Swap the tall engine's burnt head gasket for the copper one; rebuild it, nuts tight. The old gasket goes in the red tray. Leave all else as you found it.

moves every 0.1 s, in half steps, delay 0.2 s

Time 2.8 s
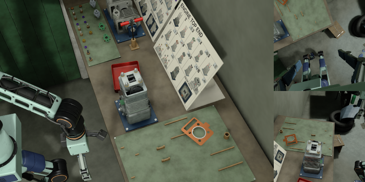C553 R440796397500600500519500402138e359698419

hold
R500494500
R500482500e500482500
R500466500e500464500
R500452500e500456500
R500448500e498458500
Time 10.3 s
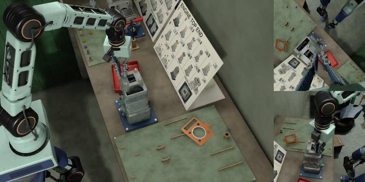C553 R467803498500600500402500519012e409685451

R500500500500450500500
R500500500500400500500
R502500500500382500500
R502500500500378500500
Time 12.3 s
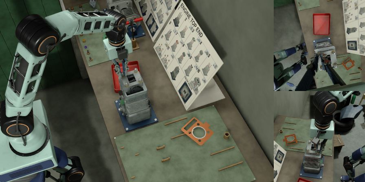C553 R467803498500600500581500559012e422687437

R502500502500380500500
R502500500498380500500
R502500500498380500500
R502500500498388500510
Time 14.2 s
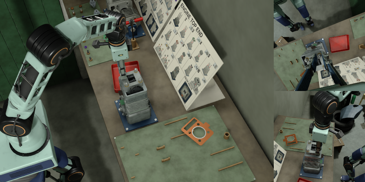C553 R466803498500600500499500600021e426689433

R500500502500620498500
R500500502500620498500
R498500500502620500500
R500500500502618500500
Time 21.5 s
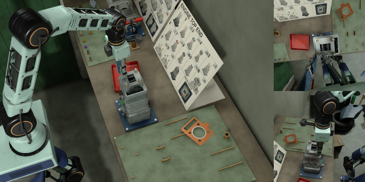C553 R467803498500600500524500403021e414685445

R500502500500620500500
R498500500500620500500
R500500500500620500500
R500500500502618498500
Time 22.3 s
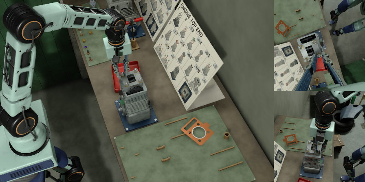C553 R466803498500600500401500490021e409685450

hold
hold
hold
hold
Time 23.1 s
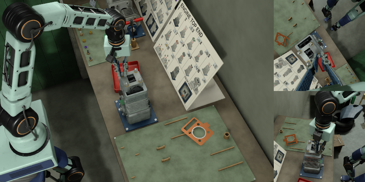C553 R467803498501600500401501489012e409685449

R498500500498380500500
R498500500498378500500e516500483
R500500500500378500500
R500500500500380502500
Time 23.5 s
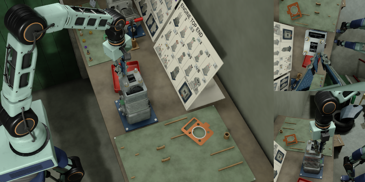C553 R467803498501600500446500416012e412685447

R500500500498382502500
R500500500498378500500
R500500500500380500500
R500500500498380500500
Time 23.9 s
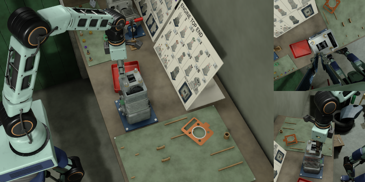C553 R467803498500600500532500405012e415685444

R500500500498380500500
R500500500498380502500
R500500500498378502500
R500500500498380500500
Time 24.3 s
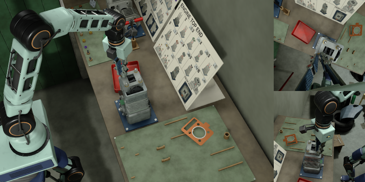C553 R467802498500600500594500467012e417686441

R500500500500382500500
R500500500500382500500
R500500500498382500500e523508478
R500500500498380500500
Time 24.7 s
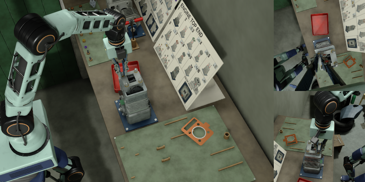C553 R467802498500600500585500553012e421687438

R500500500500382502500
R500500500500382502500
R500500500498382502500
R500500500498398500500
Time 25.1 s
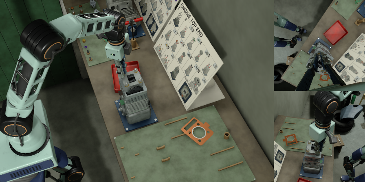C553 R467802498500600500511500599012e426689433

R500500500500418500510
R500500500500454500509
hold
hold
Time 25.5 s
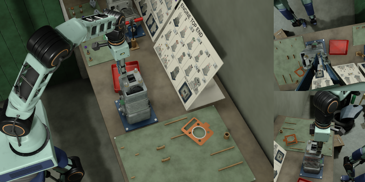C553 R467802498500600500454500589021e430690429

hold
R500500498500500500500
hold
hold
hold
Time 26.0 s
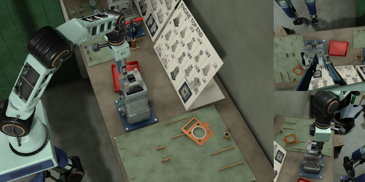C553 R467802498500600500453500588021e430690429

R500500500500550500500
R500500500500600500500
R500500502502620500500
R500500502502618500500
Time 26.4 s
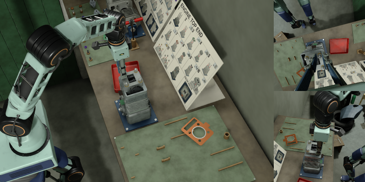C553 R467802498500600500488500599021e427689432

R500500500500622500500
R500500502500620500500
R500498502500620498500
R500498500500620498500
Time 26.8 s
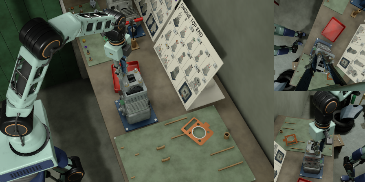C553 R467802498500600500569500572021e422687436

R498500500502620500500
R500500500502618500500
R500500500500622500500
R500500500500620500500
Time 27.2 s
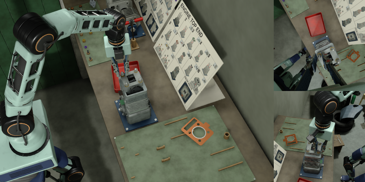C553 R467802498500600500600500491021e418686440

R500500500500618500500
R500500500500618500500
R500500500500618498500
R500500500500620498500
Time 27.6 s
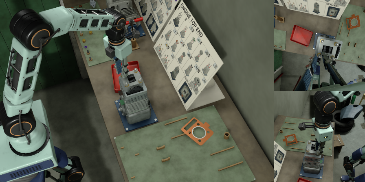C553 R467802498500600500554500416021e415686443

R498500500502620500500
R500500500502620500500
R500500500500622500500
R500500502500620500500
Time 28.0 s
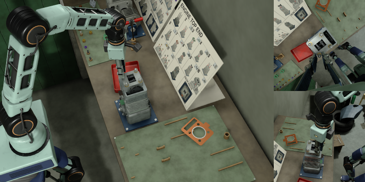C553 R467802498500600500468500405021e413685446

R500500500500620500500
R500500500500618500500
R500500500500602498500
R500500500500584498479
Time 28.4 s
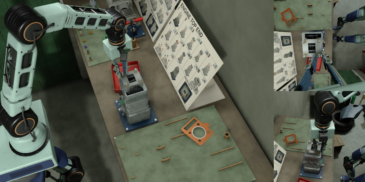C553 R467802498500600500407500464021e410685449

R500500500500548500500
R500500500
hold
hold
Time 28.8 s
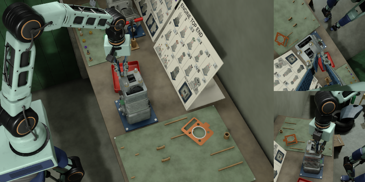C553 R467802498500600500400500504013e409685450

hold
hold
hold
R498500500500450500500
R498500500500400500500
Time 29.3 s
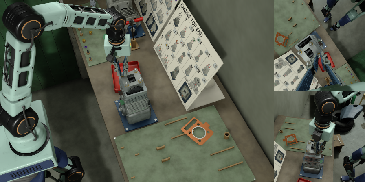C553 R467802498500600500400500503012e409685450

R498500500500380500500
R498500500500378500500
R500500500500382500500
R500500500498380500500
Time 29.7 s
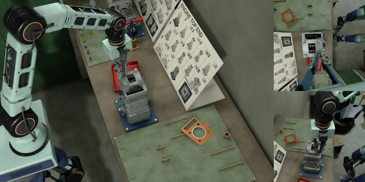C553 R467802498500600500429500430012e411685447

R500500500498378500500
R500500500498382500500e518502483
R500500500500382500500
R500500500500380502500
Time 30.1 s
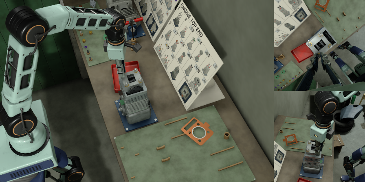C553 R467802498501600500511500401012e414685444

R500500500498378502500
R500500500498380500500
R500500500500380500500
R500500500498380500500
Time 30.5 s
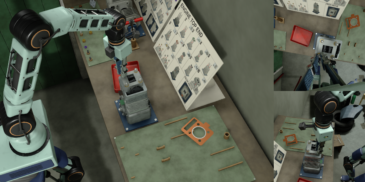C553 R467802498500600500584500447012e417686441

R500500502498380500500
R500500502498382500500
R500500500500380500500
R500500500500380502500
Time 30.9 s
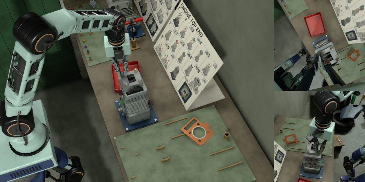C553 R467802498500600500595500532012e420686439

R500500500498380502500
R500500500498380500500
R500500500500380500500e528510475
R500500500500384502500
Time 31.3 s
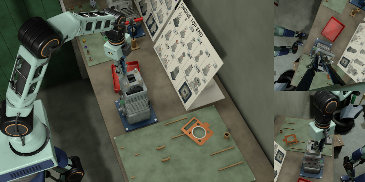C553 R467802498500600500533500594012e424688435

R500500500500398502500
R500500500498420500510
R500500500500452500509
hold
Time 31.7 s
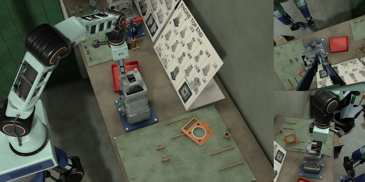C553 R467802498500600500459500591013e429690430

R500502500500498500500
hold
hold
hold
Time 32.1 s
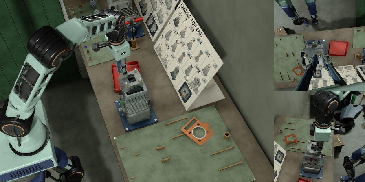C553 R467802498500600500453500588021e429690430

R500500500500550500500
R498500500500600500500
R498498502502620500500
R500498500502620500500
R500498498500618500500
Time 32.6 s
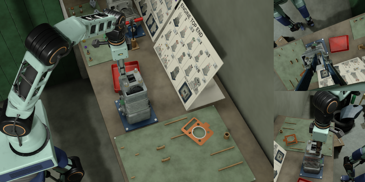C553 R466802498500600500499500600021e426688433

R500500500500618498500
R500500502500620498500
R500500500502620500500
R500500500502622500500
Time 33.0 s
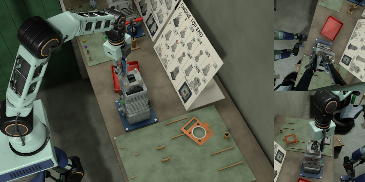C553 R466802498500600500576500564021e421687438

R500500500500620500500
R500500500500620500500
R500500500500618500500
R500500500500620500500
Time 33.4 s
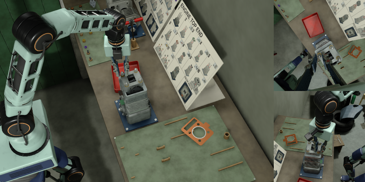C553 R467802498500600500598500480021e417686441

R500498500500620500500
R500500500502620498500
R500500500502620498500
R500500500500620500500
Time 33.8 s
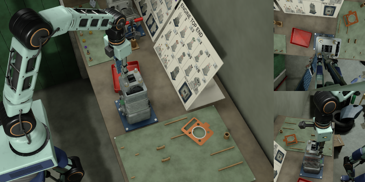C553 R467802498500600500545500411021e414685444

R500500502500622500500
R500500500500620500500
R498500500502620500500
R500500500502620500500
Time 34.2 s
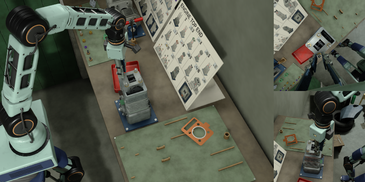C553 R467802498500600500458500409021e412685447

R500500500500616500500
R500500500500604500500
R500500502500582500479
R500500500500548500500
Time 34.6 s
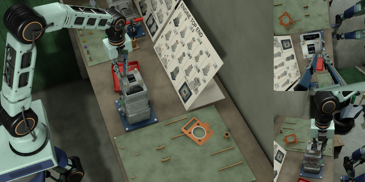C553 R467802498500600500404500474021e410685449

hold
hold
hold
hold
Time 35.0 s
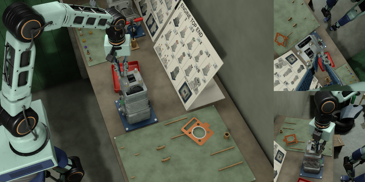C553 R467802498500600500400500504013e409685450

R498500500500500500500
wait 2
R498500500500450500500
R498500500500400500500
R498500500500382500500
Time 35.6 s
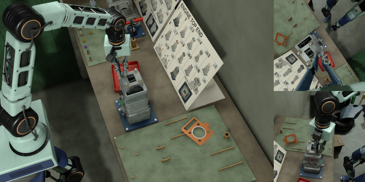C553 R467802498500600500400500499012e409685449

R498500500498380500500
R500500500498380500500
R500500500500380500500
R500500500500382500500
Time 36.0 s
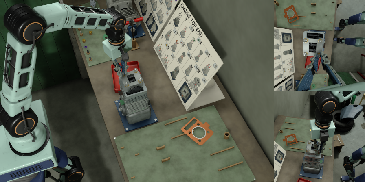C553 R467802498500600500437500422012e411685447

R500498500498380500500e516502483
R500498500498380500500
R500498500500380502500
R500498500498380502500
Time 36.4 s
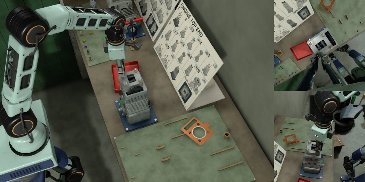C553 R467802498500600500522500402012e414685443

R500498502498380500500
R500498502500380500500
R500498502500382500500
R500498502500380500500
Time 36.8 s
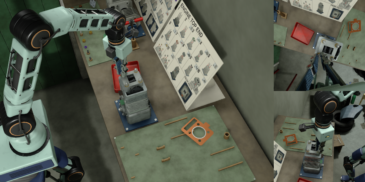C553 R467802498500600500590500456012e417686441

R500498502500380500500
R500498502498380500500
R500498502498382500500
R500498502500382500500
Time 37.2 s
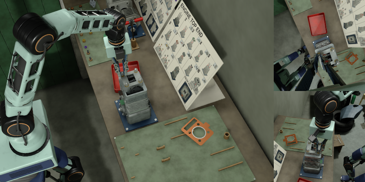C553 R467802498500600500590500543012e420686438

R498498500500392502500e521508478
R498494500500434502500
R500494500500478500500
hold
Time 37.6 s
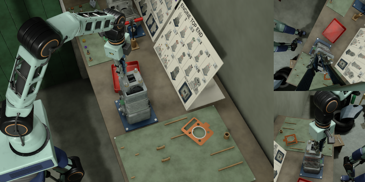C553 R467801498500600500531500595012e424688434

R500498500500500500500
hold
hold
R501486494500504500500
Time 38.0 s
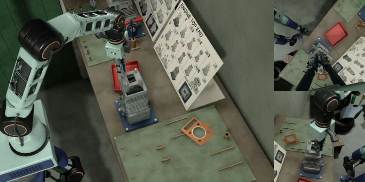C553 R467800498500600500527500596012e423688434

R505472487500510500500
R518474463500526500500
R534488438498544500500
R546498420500560500500
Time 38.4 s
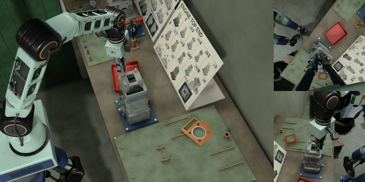C553 R468797496500600500532499595012e420686432

R552498409500568500500
R553498403500572500500
R553502405498570500500
R549510412498568500500
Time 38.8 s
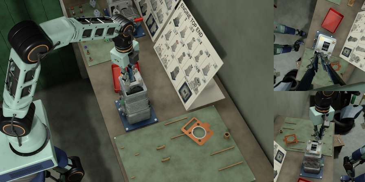C553 R477796478500600500571500570012e417684428

R543520423500564500500
R533542440500556498500
R523566460498548498500
R512588484498542500500
